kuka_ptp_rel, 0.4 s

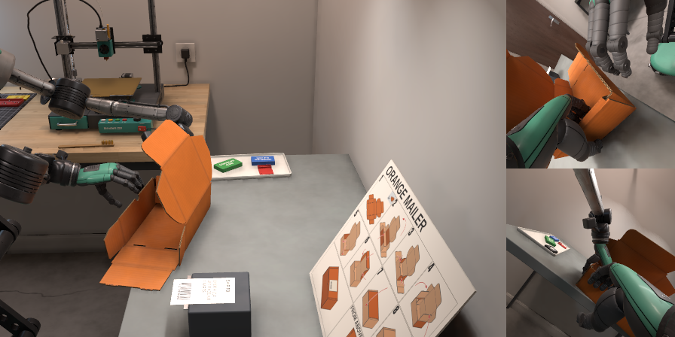R joints 67 5 -114 99 -12 -93 112, 422 118 895, 58 6 -81, 81 8 59, 56, tips 15 11 124, 21 82 125, 4 83 125, -13 83 121, -27 85 109. L joints 54 25 -49 62 84 -70 -93, 575 102 881, 30 -5 -95, 25 97 2, 40, tips 15 -19 124, 21 -76 125, 4 -73 125, -13 -73 122, -28 -75 109. Torso joints 329. Base. Camera 691 -1222 1571, 4 91 -41, 100 -4 -1

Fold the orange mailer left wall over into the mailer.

R: PTP_REL {A1 0.04, A2 0.12, A3 0.03, A4 -0.01, A5 0.04, A6 0.17, A7 0.04}
R: GRIP(56.8)
L: PTP_REL {A1 0.14, A2 -0.68, A3 -0.28, A4 -1.31, A5 -0.32, A6 0.12, A7 -0.42}
L: GRIP(12.2)
L: SET_thumb({thumb_x 1.3, thumb_y -19.8, thumb_z -4.3})
L: SET_index({index_x -0.3, index_y 5.5, index_z -2.2})
L: SET_middle({middle_x -0.1, middle_y 5.0, middle_z -0.5})
L: SET_ring({ring_x 0.0, ring_y 2.4, ring_z 0.1})
L: SET_little({little_x 0.2, little_y 3.2, little_z 0.0})
